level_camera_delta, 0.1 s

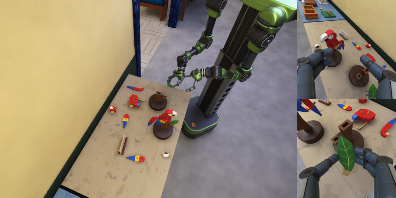R 223 1173 984, -57 72 -41, -54 5 84, 32, tips 0 -25 145, 12 24 146, -12 25 146. L 279 969 805, -74 50 -45, -58 -13 81, 59, tips 0 39 145, 12 -38 147, -12 -38 147. Base. Camera 1366, 2 82 58, 100 -2 0

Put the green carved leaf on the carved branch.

R496488490496485517485t500510498i500492498m500492498 L500500500500500500499t500500500i500500500m500500500 B500500500
